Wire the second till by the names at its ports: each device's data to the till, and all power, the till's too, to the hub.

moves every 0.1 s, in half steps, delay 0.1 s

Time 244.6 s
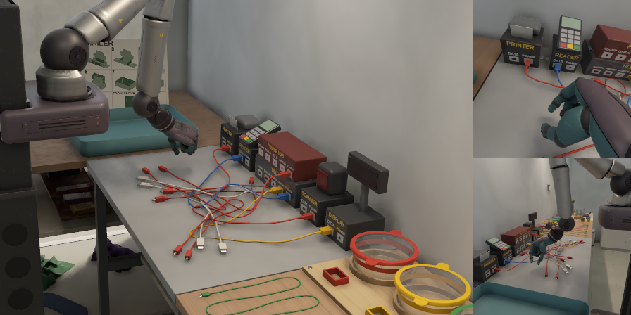C521 R464682740492590542598500518011t515528624i515566626m507544574r490540566l478539560e451551717

R477500465500452500500
R476500467500452500500
R476500467500452500500
R478500468500454500500
R482500474500462500500e517502479
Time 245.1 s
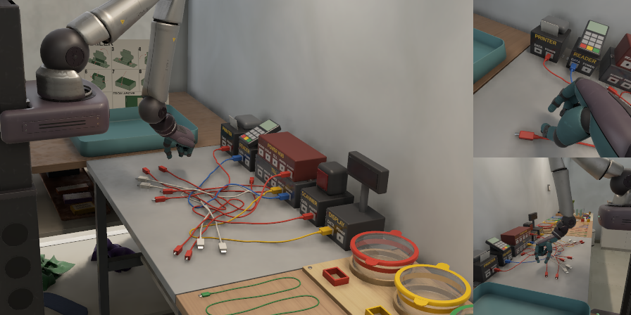C521 R458683733479591536586500551011t515528624i515566626m507544574r490540566l478539560e458552709

R486500480500472500500
R492500488
hold
hold
hold
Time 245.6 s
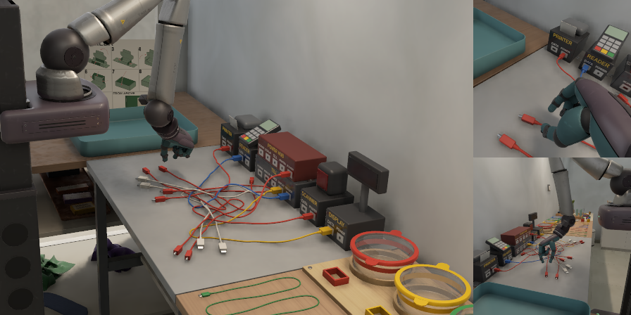C521 R455683729472591531575500566011t515528624i515566626m507544574r490540566l478539560e461552706

R491512507
R483526517
R475542527
R475550527502500501500
R481548521
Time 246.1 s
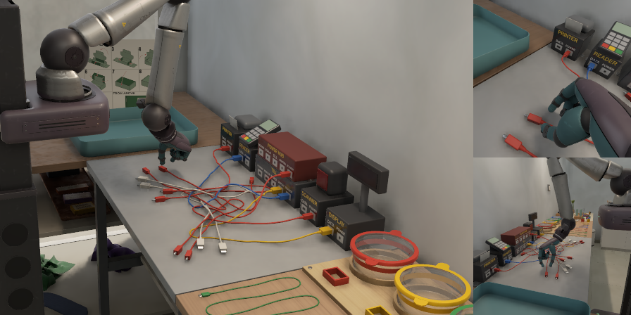C521 R453688733472591531575500566011t515528624i515566626m507544574r490540566l478539560e461556709

R487540512
R494526504
hold
hold
hold
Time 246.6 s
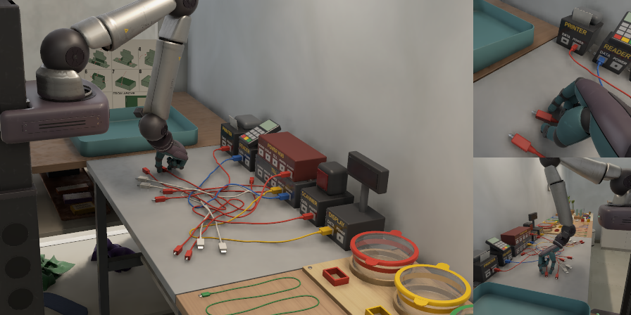C521 R451694735472590532575500566011t515529624i515566626m507544574r490540566l478539560e462565713

Rt500504500i500495500
hold
Ri500494500
Rt500504500i501494500
Rt500504500i501494500
Rt500504500i501494500
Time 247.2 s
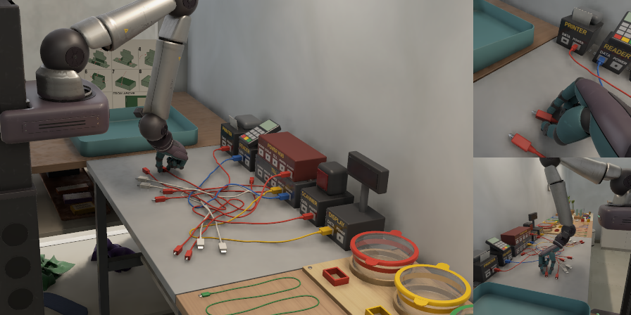C521 R451694735472590532575500566005t515532624i516560626m507544574r490540566l478539560e462565713

Rt499501499i500497499
Rt500506498i501493497m500500499r500500499l501500499
Rt500510497i501490496m500500497r500500497l501500497
Rt501512496i502490496
Rm500500497r500500497
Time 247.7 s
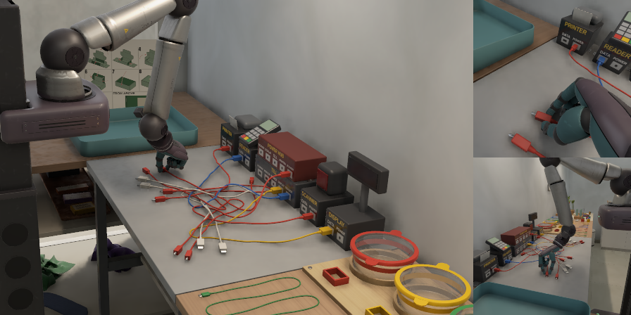C521 R451694735472590532575500566003t516532624i516556625m507544573r490540565l479539559e462565713

Rt500511497m500500497r500500497l501501497
R499498497500500500500t500507499i501493498m500500497
Rt499504499i500495499m500500497r500500497
Rm500500497r500501498l500501498
Rt500504499
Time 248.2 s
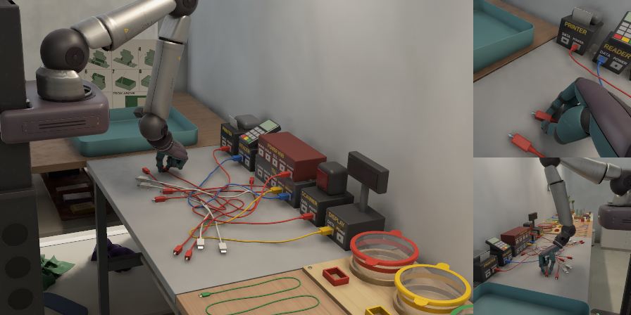C521 R451694735472590532575500566002t516533624i516557626m507544568r490540561l479540555e462565713

Rm500500499r500502499l500501500
R500492500t501507498i501493497
R500476500t501508498i502492497m500500499r500501499l500500499
R504456495500506500500t501509498m500500498r500501498
R513440488500514500500i501492498l500501498
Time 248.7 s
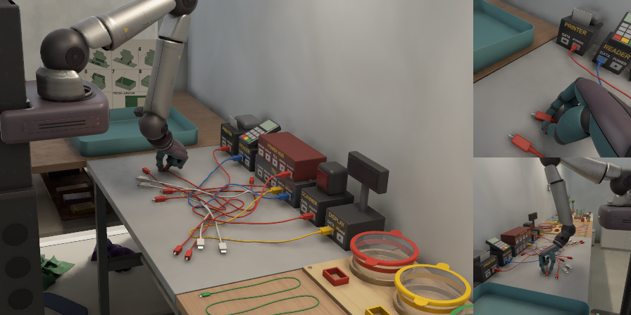C521 R451693735472591532575500566003t515533624i516556625m507544566r490542559l479541554e462563713

R526438478500526500500m500501498e483434476
R537444469500536500500e483442478
R546458464500544500500
R549470461500548500500
R551482462500550500500
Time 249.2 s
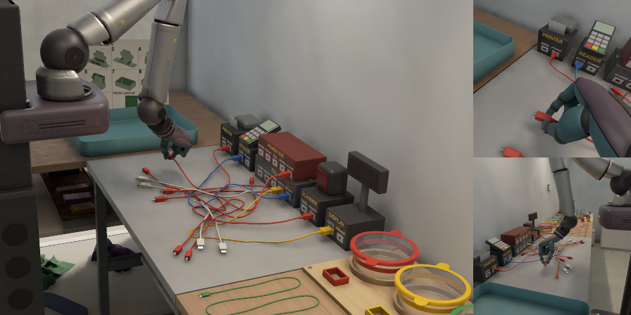C521 R457682731478591536586500551003t515533624i516557626m507545564r490543557l478542552e459551708

R551492462500550500500
R551496462500548500500
R549500461500548500500
R549500461500550500500
R549500463500550500500
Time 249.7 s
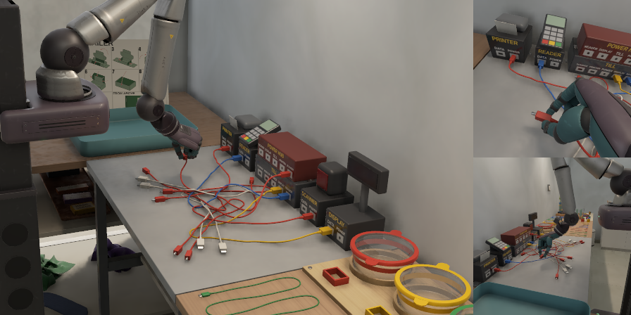C521 R468680724492590542598501518003t516533624i516557626m507545564r490543557l478542552e459549706

R550498464498550499500
R550498464499550497500
R550498464499550497500
R550500464500550500500
R550500464500550500500
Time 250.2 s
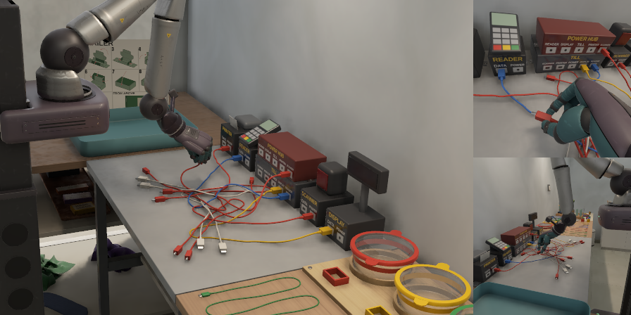C521 R480680717508591542598500481003t516533624i516557626m507545564r490543557l478542552e459548706

R550498464500550500500
R550498464500550500500
R550498464500548500500
R550500466500548500500e487500518
R550502466498548499500e486504520
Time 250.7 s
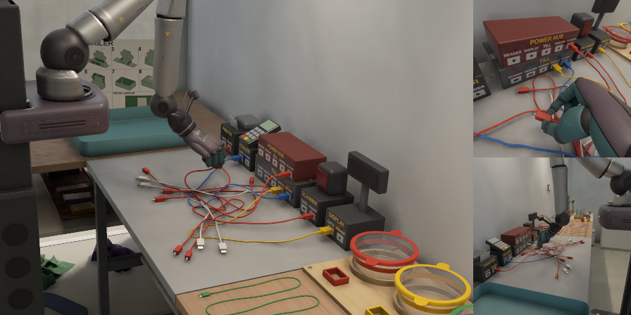C521 R491680709522591536585501447003t516533624i516557626m507545564r490543557l478542552e457547706

R551506468498550499500e490510522
R552510466500550500500e495516519
R552516466500550500500e505524515
R552524464500550500500
R555530470500546500500
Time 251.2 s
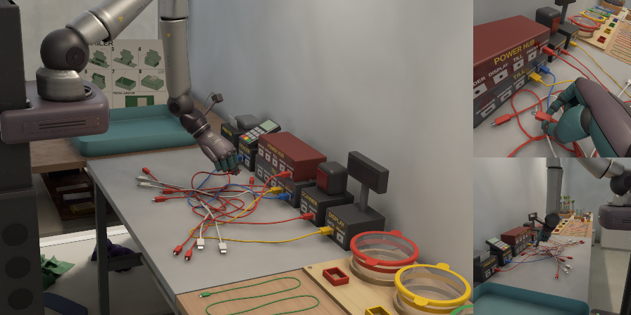C521 R503682702533591526561500421003t516533624i516557626m507545564r490543557l478542552e456549710

R562534479500542500500
R563532492500530500500
R558526505500518500500
R541518509
R523508507
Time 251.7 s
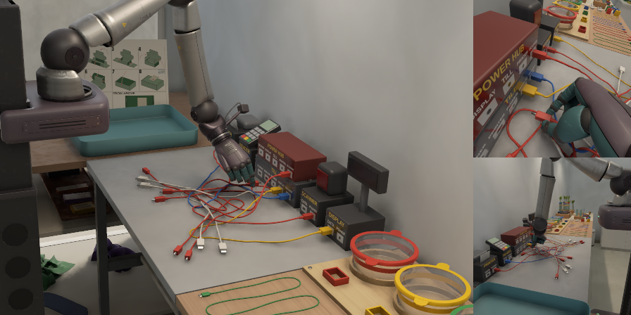C521 R516688698539591516538500407003t516533624i516557626m507545564r490543557l478542552e462558709

hold
hold
hold
R508500501501500496500
R518500505503500493500
R523502507503500493500
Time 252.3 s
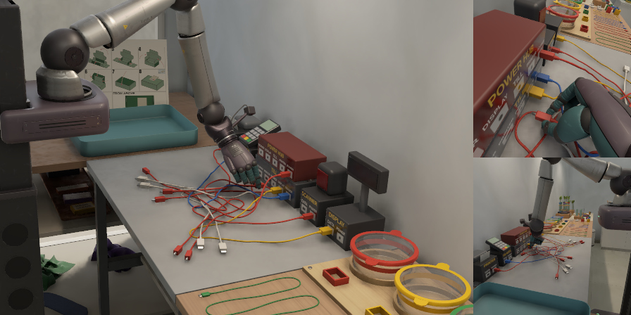C521 R519690700539591516537500407003t516533624i516557626m507545564r490543557l478542552e463560709

R523500507503500493500
R521500506
R518500505
hold
hold
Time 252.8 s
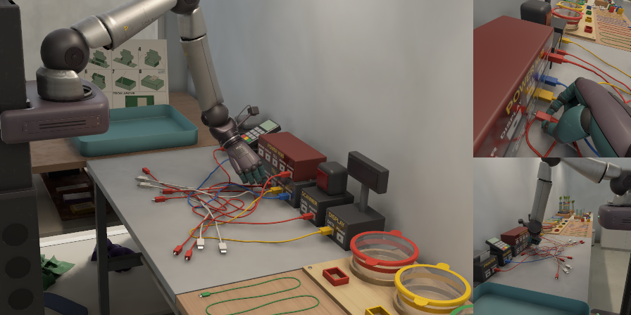C521 R524690701543589517537500407003t515534624i516557626m507545564r490543557l478542552e464562709

Rt502509497i502489496r499500499
Rt502511496i502487495m500500499l500500499
Rt503513496i503486495
Rt503515495i503485494r500501499
R506496502500504504500t504524491i505476489m500500501l501500500
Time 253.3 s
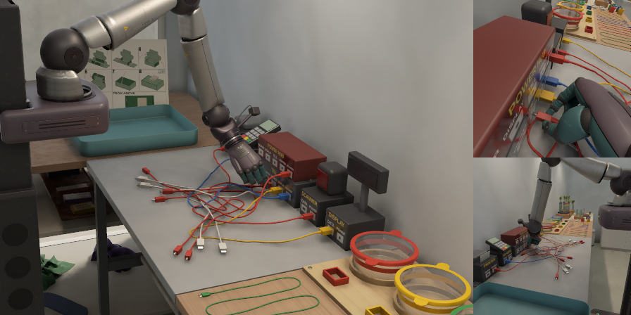C521 R524690701543589517537500407002t515534624i516556626m507545563r489542556l478542551e464562709

R509494505504510512500t505534484i506466481
R511492511508516514500t506535483i507466480m499500500
R511496511508518507500m500500499
R509500510506512496500
R509504505506502485500
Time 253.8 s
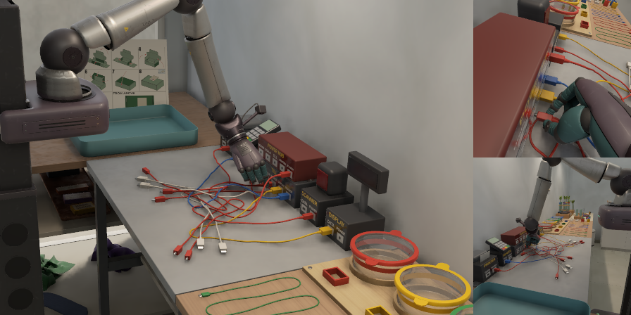C521 R525689702539591516529504404000t514535624i516556626m506545563r490543556l478542551e466561705

R511504504505492487500
R514498503503484499500e495500509
R515494506498488512500
R516490508495496518500
R514492514497506514500t510532484
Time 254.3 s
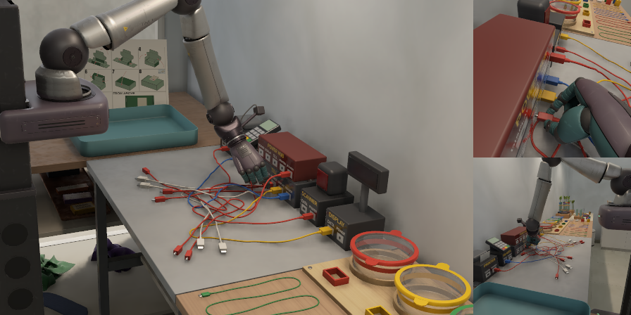C521 R526690702541590518532504406000t512536623i516557626m507545563r490543556l478542551e465562707

R509498514502512501500
R508502514506508490500
R508504512506500485500
R510504508504494489500
R510500506501494498500
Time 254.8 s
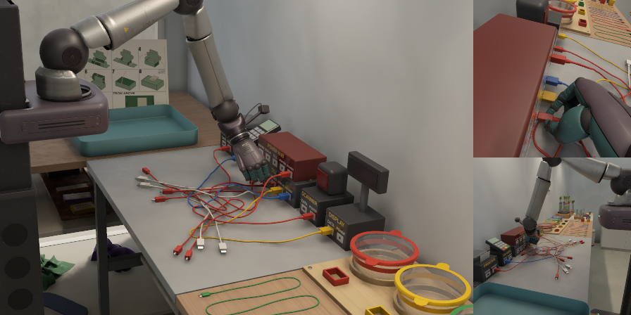C521 R526690702540590516528505404000t513536623i516557626m507545563r490543556l478542551e466562706

R510496508501496503500
hold
Rt511532484
hold
hold
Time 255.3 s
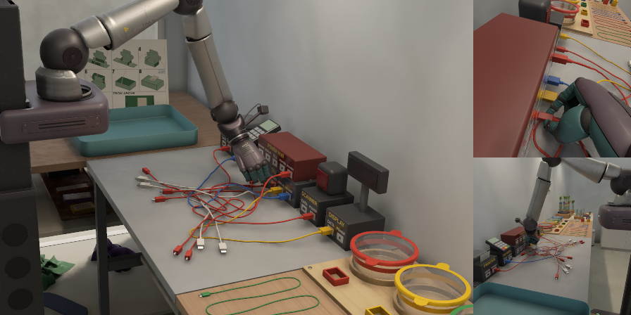C521 R526690702540590517529505405000t513536623i516557626m507545563r490543556l478542551e466562706

R506498502t512541476i511456470
R501498498t509533483i508464479
Rt503512496i502487495
Rt500499500i500501500
Rt500497500i500504500
Rt500495500i499505500
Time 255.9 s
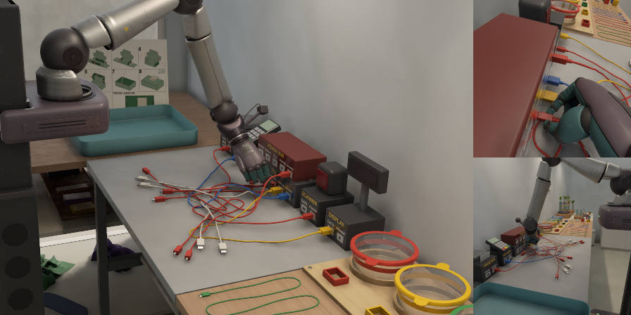C521 R526690702540590517530505405002t513534623i516559626m507545563r490543556l478542551e466561706

Rt501494500i499507499m500498503r500498503l501498502
Rt502495501i499505500m500499504r500499503l501497503
Rt502498501i500502500m499499508r500498506l500499504
R496496499m499500505l500499503
R489486496494500498500
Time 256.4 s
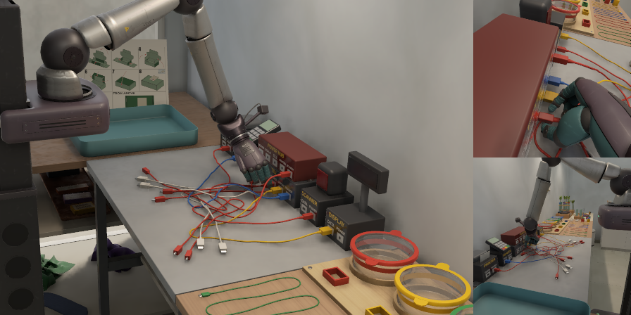C521 R527690703540590518530505405011t515528624i515565626m506543568r490541561l479540555e466561706

R479472492491498496500t500501500m500500502r500500502l500500502
R463456486491494496500m500500502r500500502l500500502
R453450482494488498500m500500502r500500502
R460460487498476499500m500500502r500500502l501500502e462456515
R474478496500464500500m500500502r500500502e469472518
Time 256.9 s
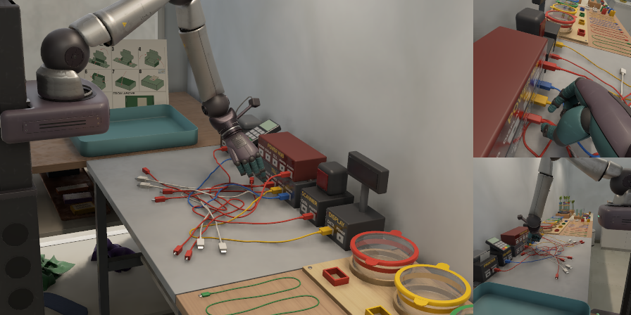C521 R521683700541590515534500406010t515529624i515565626m506543572r490541564l478539558e462556708

R486494508500456500500m500500502l501500502
R491500512499454502500t500499500i500501500r500499501l500500501
R495502513499452502500
R497502514500452500500
R495504513500450500500
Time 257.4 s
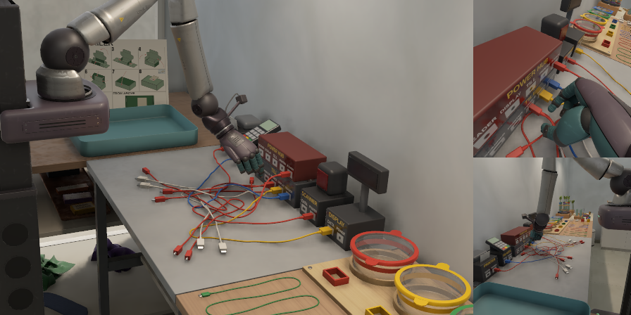C521 R518682703534590526562500422011t515529624i515566626m506543574r490540566l479539559e458552710

R497504514500450500500
R497502514500450500500
R496502516500450500500
R496502516502450501500
R498502516502450501500
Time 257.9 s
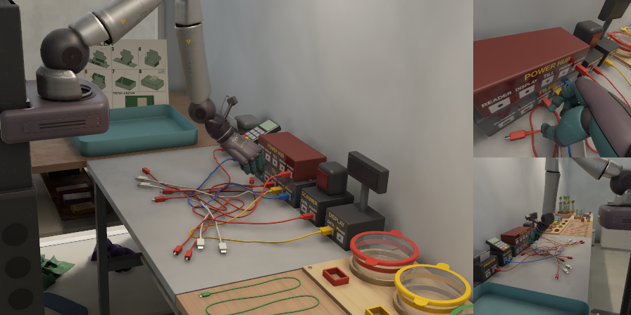C521 R517682707522591536586500448011t515528624i515566626m506543574r490540566l479539559e464551701

R499502515502450501500
R497502514500454500500
R498500512500462500500
R496500509500472500500
R499500504500484500500
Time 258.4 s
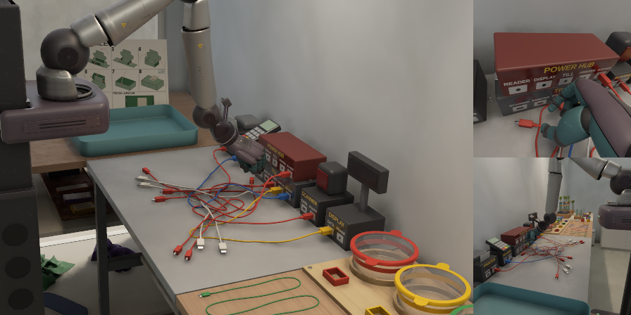C521 R516683710509591541598500479011t515528624i515566626m506543574r490540566l479539559e470551688

hold
hold
hold
R498510512498504499500t501502500i500498500
R497524525496510500500t501506499i501493499m500500499r500500499l500500499
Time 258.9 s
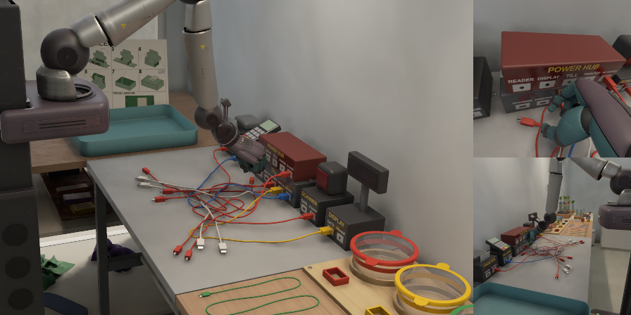C521 R516683710507591541599500483011t515528624i515566626m506543574r490540566l479539559e471551685

R496540537496514500500t501501500i500498500m500500501r500501500l501500500
R498548540495514502500
R497546529496510500500t499498500r500500501l500500501
R500538517
R500524504
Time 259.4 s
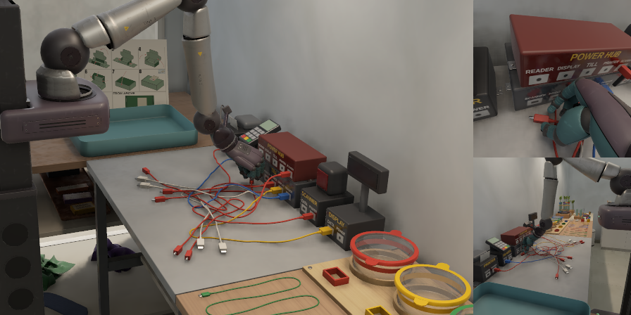C521 R516692717509592538597500475008t515530624i516563626m506543575r490540566l479539560e470558697

R500512500
hold
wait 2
Rt500504501i500494500
hold
Rt500504500i500493499
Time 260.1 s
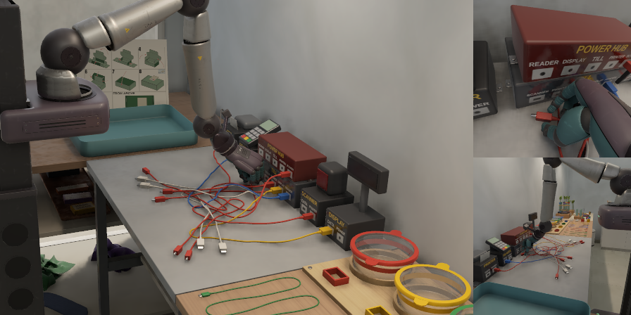C521 R516694718510592537597500475008t515530624i516563626m506543575r490540566l478539560e470561699

Rt500506500i501493500
Rt500505499i500496499
Rt501509497i502492497m500500498r500500498l501500498
Rt501513496i502489495m500500497r500500497
Rt501513496l501500497
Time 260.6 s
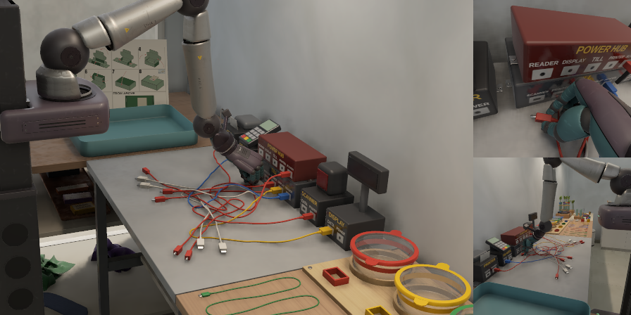C521 R516694718510592537597500475003t515533625i516557626m506543574r490540566l478539560e470561699

Rt500511497i501490497m500500497r500500497l501500497
Rt501512496i502490496m500500497r500500497
Rt500508497i501493497m500500497r500500497l501500498
Rt500506498i501495498m500500497r500500497l500500498
Rm500500497r500501498l500501498
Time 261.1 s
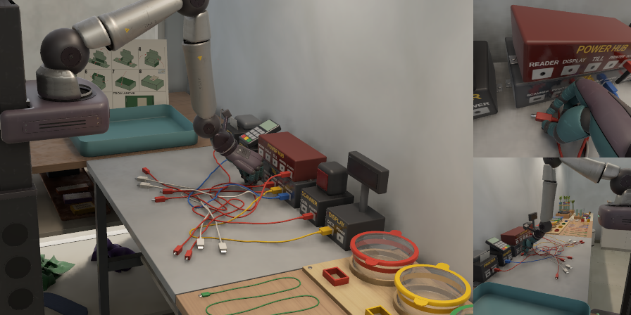C521 R516694718510592537597500475002t515534624i516557625m506543569r490540561l479539555e470561699

hold
R499496497t500507498i501493498m500501499
R493486495t500508498i501492498m500501499r499501499l500501499
R488470493m500501498
R480450484500504500500r500501498l500501499
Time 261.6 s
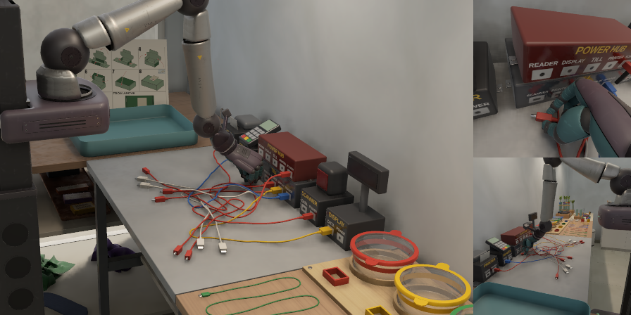C521 R516693718510592537597500475002t515534624i516558626m506544566r490541559l479541553e470561699

R475432475502512501500m500500498r500501498l500500499
R479428464502524501500l500500499
R488430454503534499500i501492497r500501499
R497440452503542499500
R502446449501544498500t501509498m500500499
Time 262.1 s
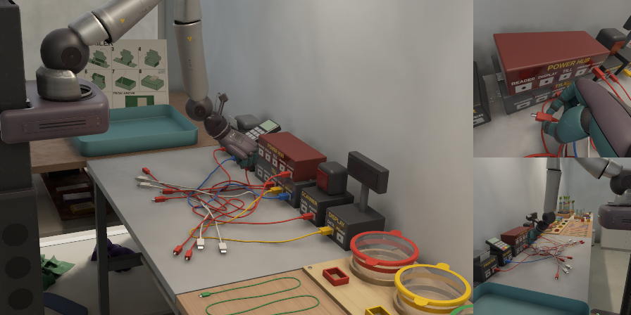C521 R512680711515592537592500462002t515533624i516557626m506545564r490542557l478541552e464549698

R502456449500546500500
R503468448500546500500t502510497i502490497
R503480448503546499500t502512496i502488496r500501499l500501499
R505490448501546498500t501514496i502487495
R507494449501548498500t500508498i501492497m500500499
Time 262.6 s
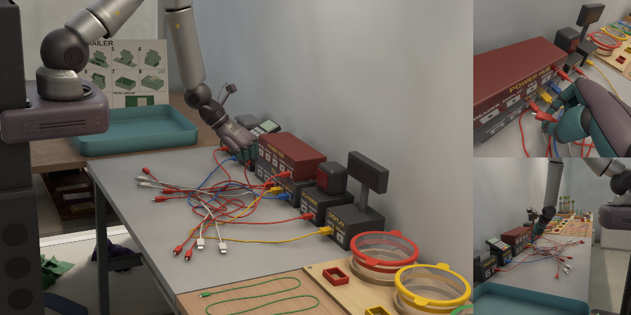C521 R514673701527591531575500433002t516534624i516557626m507545564r490543557l478542551e456542703

R506496451501548498500
R504494450501546498500
R506494451501544498500
R519494462501540498500
R531498475500534500500
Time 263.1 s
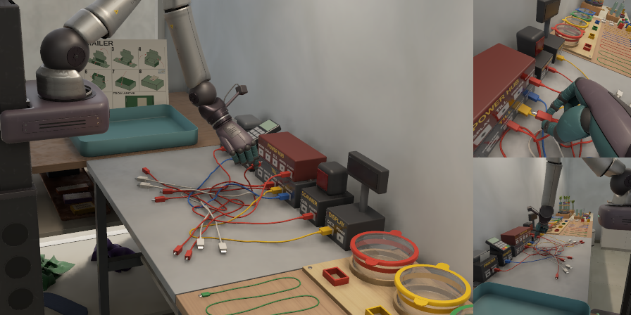C521 R516672690537591520548500412002t516534625i516557625m507545563r490543556l478542551e452544709

R539504494500522500500e516518498
R539510504e519520496
R527508508
hold
R503500499
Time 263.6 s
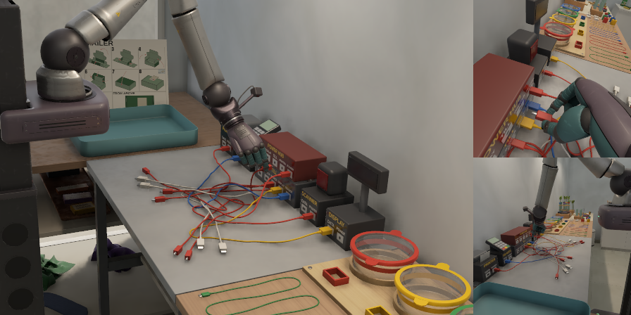C521 R523673690539591516537500407002t516534625i516557625m507545563r490543556l478542551e455547709

hold
hold
R504500500499504502500
R510502502498508506500
R516502504496510509500
R516502504498512512500
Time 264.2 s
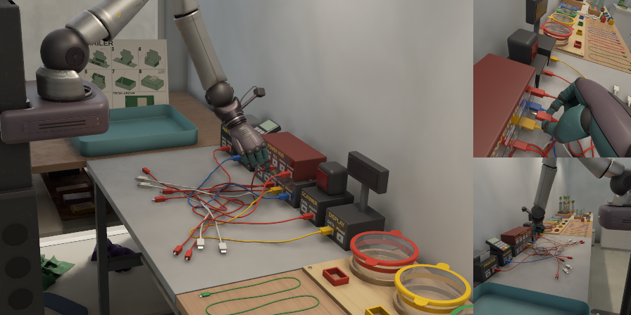C521 R524673690538591514535500406002t516534625i516557625m507545563r490543556l478542551e456547708

R518502505498512510500
R519502505499510508500
R519502507498506506500
R517500506
R511500504
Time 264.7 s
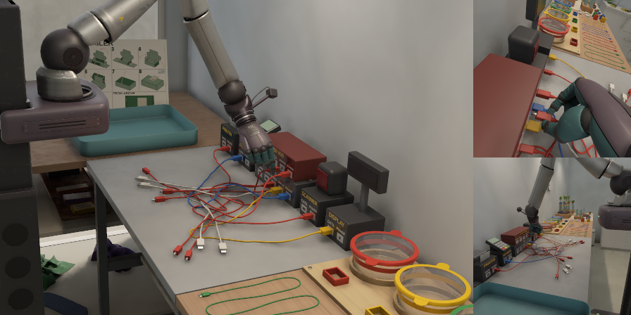C521 R528674691533594510528500404002t516534625i516557625m507545563r490543556l478542551e461548702

hold
R504498501t501510497i502490497m500500501
Rt501511497i502488496
Rt502513496i502486495
Rt502514495i502484494m500500499
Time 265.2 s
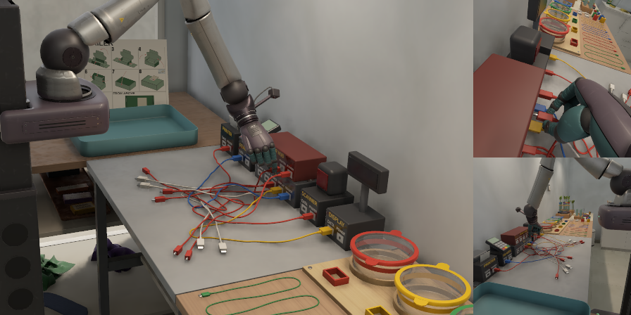C521 R529674692533594509528500404002t514535624i516558626m507545563r490543556l478542551e462549701

R504496501504504500500t504524491i505475489m500501500
R507494505511510498500t505533484i507466481
R508492507512516496500t506534483
R509496510512518492500i508465480
R509500510507512488500m500500499
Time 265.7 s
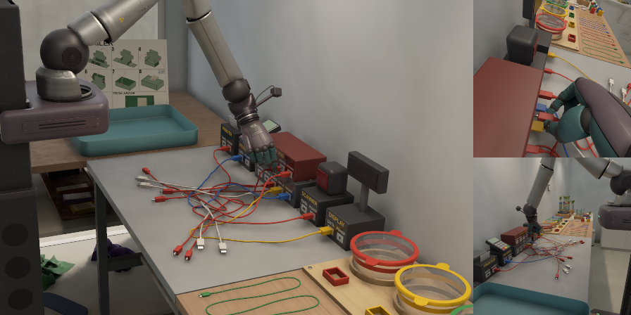C521 R530673692534593511521504402000t512536624i516557625m507545563r490543556l478542551e463548700

R508504507505502481500e483512538
R509502504503490486500e483508534
R511496504503484499500
R513492505500488511500t510531485
R514490508497498518500
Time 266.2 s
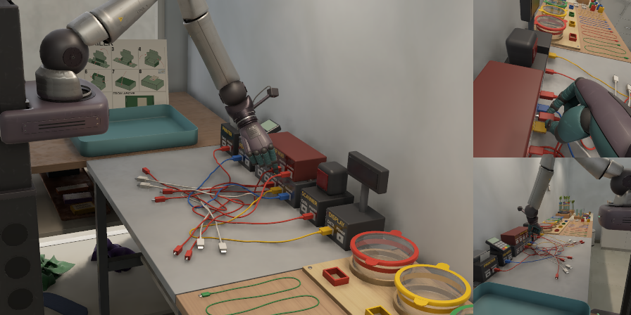C521 R530674692539591514523505403000t511537623i516558626m507545563r490543556l478542551e461550704

R513492511499506513500
R509496514502510501500
R508500512504506489500
R509502510504500484500
R512502509504494489500t512531485
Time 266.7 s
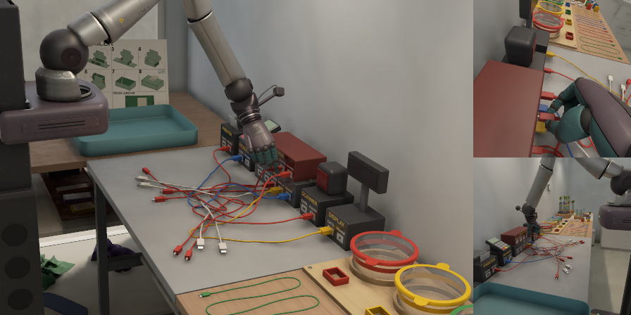C521 R531673692536593511518505402000t511538623i516558626m507545563r490543556l478542551e463549699

R512498509501494496500
R513496509502496501500
hold
hold
Rt513531484
